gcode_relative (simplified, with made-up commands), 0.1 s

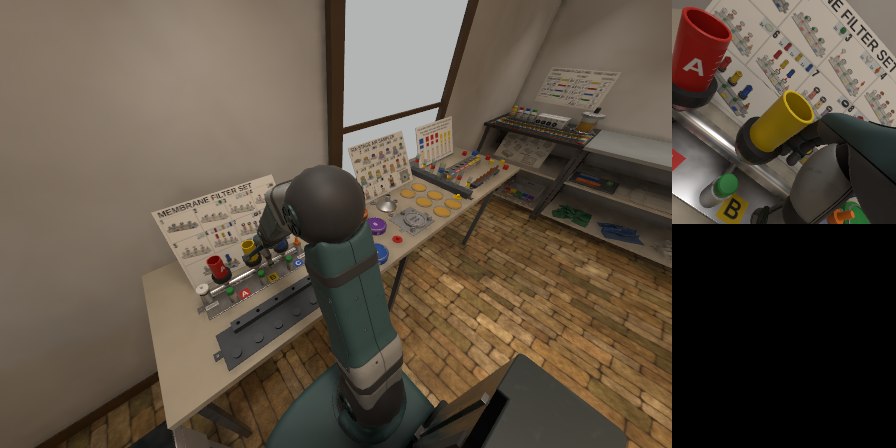R 570 -9 101, 0 0 -100, 100 -5 0, 64, tips 15 8 124, 22 89 125, 6 85 125. Base. Head -38 41. Camera 6 120 709, 60 -47 -65, -62 -79 0

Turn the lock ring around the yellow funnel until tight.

G91 G1 X-0.3 Y-0.2 Z-0.2 A0.0 B0.0 C0.0 S59.7
M100 (index) 0.8 -1.3 0.5
